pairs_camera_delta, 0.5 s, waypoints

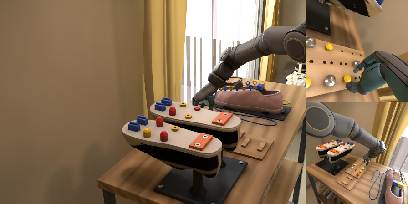R 171 47 1218, 6 91 42, -97 15 -19, 15, tips 13 20 104, 13 59 106, 5 37 62. Base. Camera 612, -6 -91 -42

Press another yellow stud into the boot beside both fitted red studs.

position x=+2 y=+15 z=+4 rotation rx=-0.2 ry=+0.2 rz=-0.1 grip=-2 thumb thumb_x=+0 thumb_y=+1 thumb_z=+0 index index_x=+0 index_y=-3 index_z=+0 middle middle_x=+0 middle_y=+0 middle_z=-1 | base forward=+0 left=+0 turn_left=+0.0
